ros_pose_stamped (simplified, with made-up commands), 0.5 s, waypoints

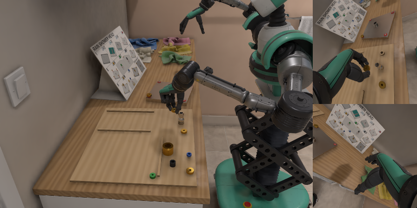R 400 -327 239, 0 0 -100, 100 0 0, 96, tips 15 -12 123, 21 106 124, 4 106 125, -13 107 122, -28 104 102. L 476 274 91, 0 0 -100, -58 82 0, 17, tips 15 -30 124, 23 -63 125, 6 -63 125, -10 -42 57, -22 -41 51. Base. Camera 446 1185 625, 10 -87 -49, -100 -10 -3
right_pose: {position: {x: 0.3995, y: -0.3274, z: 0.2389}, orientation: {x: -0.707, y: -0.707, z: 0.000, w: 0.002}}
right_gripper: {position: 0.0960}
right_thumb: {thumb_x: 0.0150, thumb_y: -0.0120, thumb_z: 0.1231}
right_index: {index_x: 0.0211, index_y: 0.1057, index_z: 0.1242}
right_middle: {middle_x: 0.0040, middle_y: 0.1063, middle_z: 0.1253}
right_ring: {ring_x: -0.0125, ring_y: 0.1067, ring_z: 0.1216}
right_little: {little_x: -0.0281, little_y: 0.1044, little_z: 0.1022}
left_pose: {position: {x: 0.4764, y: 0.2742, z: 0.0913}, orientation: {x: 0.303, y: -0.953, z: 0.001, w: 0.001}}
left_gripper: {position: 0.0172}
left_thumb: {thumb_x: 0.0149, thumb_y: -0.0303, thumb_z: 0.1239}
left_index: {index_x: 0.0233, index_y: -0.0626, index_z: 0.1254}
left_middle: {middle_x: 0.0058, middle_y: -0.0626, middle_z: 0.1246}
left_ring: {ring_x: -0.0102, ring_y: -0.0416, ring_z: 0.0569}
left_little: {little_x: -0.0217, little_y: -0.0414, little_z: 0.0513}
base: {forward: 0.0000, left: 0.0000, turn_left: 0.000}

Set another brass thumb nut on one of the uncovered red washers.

right_pose: {position: {x: 0.3996, y: -0.3277, z: 0.2387}, orientation: {x: -0.707, y: -0.707, z: 0.000, w: 0.002}}
left_pose: {position: {x: 0.4545, y: 0.1709, z: 0.1496}, orientation: {x: 0.449, y: -0.893, z: 0.001, w: 0.004}}
left_gripper: {position: 0.0022}
left_thumb: {thumb_x: 0.0167, thumb_y: -0.0431, thumb_z: 0.1201}
left_index: {index_x: 0.0229, index_y: -0.0558, index_z: 0.1233}
left_middle: {middle_x: 0.0061, middle_y: -0.0576, middle_z: 0.1226}
left_ring: {ring_x: -0.0104, ring_y: -0.0418, ring_z: 0.0568}
left_little: {little_x: -0.0212, little_y: -0.0409, little_z: 0.0514}
